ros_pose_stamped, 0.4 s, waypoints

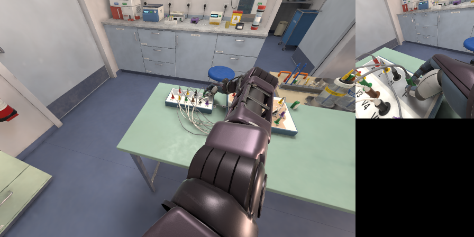R 303 -677 901, 58 49 -66, 62 -79 -5, 4, tips 15 28 103, 13 51 105, 5 38 52, -9 36 47, -18 35 43. Base. Head -56 48. Camera 93 -70 1373, 37 -56 -74, -83 -55 0
pose: {position: {x: 0.3031, y: -0.6774, z: 0.9005}, orientation: {x: -0.863, y: -0.288, z: -0.385, w: 0.155}}
gripper: {position: 0.0039}
thumb: {thumb_x: 0.0150, thumb_y: 0.0277, thumb_z: 0.1035}
index: {index_x: 0.0135, index_y: 0.0508, index_z: 0.1049}
middle: {middle_x: 0.0054, middle_y: 0.0376, middle_z: 0.0525}
ring: {ring_x: -0.0085, ring_y: 0.0360, ring_z: 0.0473}
little: {little_x: -0.0185, little_y: 0.0347, little_z: 0.0431}
base: {forward: 0.0000, left: 0.0000, turn_left: 0.000}
head: {pan: -0.986, tilt: 0.830}

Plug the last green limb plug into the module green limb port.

pose: {position: {x: 0.3040, y: -0.6752, z: 0.9237}, orientation: {x: -0.908, y: -0.304, z: -0.268, w: 0.104}}
gripper: {position: 0.0034}
thumb: {thumb_x: 0.0151, thumb_y: 0.0280, thumb_z: 0.1034}
index: {index_x: 0.0135, index_y: 0.0506, index_z: 0.1048}
middle: {middle_x: 0.0054, middle_y: 0.0377, middle_z: 0.0532}
ring: {ring_x: -0.0086, ring_y: 0.0361, ring_z: 0.0470}
little: {little_x: -0.0179, little_y: 0.0347, little_z: 0.0437}
base: {forward: 0.0000, left: -0.0001, turn_left: 0.000}
